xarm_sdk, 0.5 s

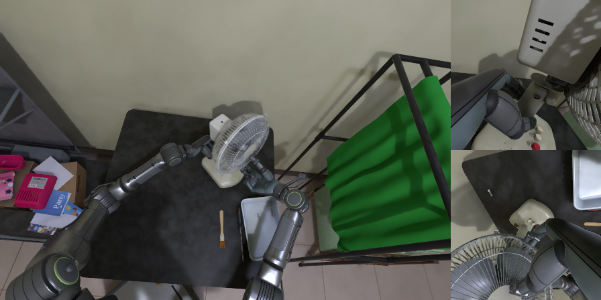R 758 242 225, -6 99 14, -2 14 -99, 93, tips 17 1 148, 28 113 150, 7 110 149, -12 48 76, -26 47 68. L 750 371 115, 51 -71 -49, -81 -58 -1, 35, tips 18 -30 147, 28 -80 150, 8 -84 149, -12 -51 67, -26 -50 61. Camera 347 78 1097, 38 27 -88, 75 -65 12
right.set_servo_cartesian([758.3, 241.6, 224.8, -81.9, 0.4, 3.5])
right.set_gripper_position(689)
right.move_thumb(17.4, 0.9, 148.3)
right.move_index(28.1, 112.7, 149.6)
right.move_middle(7.2, 109.7, 148.8)
right.move_ring(-11.7, 48.3, 75.8)
right.move_little(-25.6, 47.3, 68.4)
left.set_servo_cartesian([750.4, 370.7, 115.1, -178.9, -60.7, -55.4])
left.set_gripper_position(258)
left.move_thumb(18.5, -29.6, 147.0)
left.move_index(28.0, -79.9, 149.5)
left.move_middle(7.8, -84.2, 149.0)
left.move_ring(-12.4, -51.2, 66.9)
left.move_little(-26.0, -49.6, 60.5)

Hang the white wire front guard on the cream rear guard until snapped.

right.set_servo_cartesian([756.7, 240.5, 224.2, -86.4, 0.5, 3.9])
right.set_gripper_position(709)
right.move_thumb(17.4, -1.4, 148.3)
right.move_index(28.1, 112.1, 149.6)
right.move_middle(7.2, 112.1, 148.8)
right.move_ring(-11.6, 48.2, 77.5)
right.move_little(-25.2, 46.5, 71.1)
left.set_servo_cartesian([750.5, 370.8, 115.5, -179.5, -60.8, -54.9])
left.set_gripper_position(147)
left.move_thumb(24.0, -72.6, 128.7)
left.move_index(25.5, -60.6, 143.4)
left.move_middle(6.1, -60.9, 140.2)
left.move_ring(-11.7, -50.7, 66.3)
left.move_little(-25.6, -49.6, 60.5)
